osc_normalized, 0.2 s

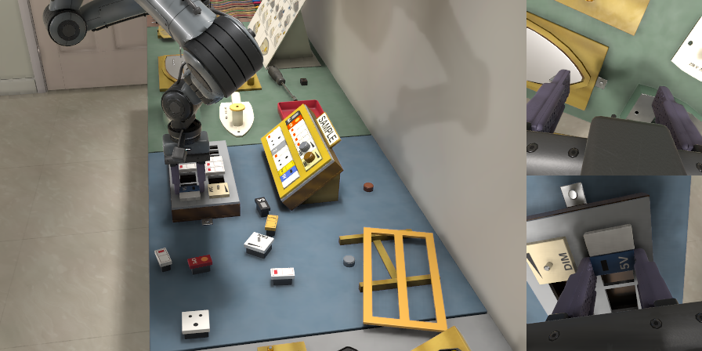R 171 -223 53, 0 0 -100, -100 6 0, 43. L 293 356 151, 10 14 -99, 14 -98 -12, 94. Base. Camera 79 -1340 789, 19 82 -54, 97 -23 0

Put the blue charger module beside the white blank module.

[0.013, 0.003, 0.032, 0.000, 0.000, 0.000, -0.23, 0.000, 0.000, 0.000, 0.000, 0.000, 0.000, -0.99, 0.000, 0.000, 0.000]
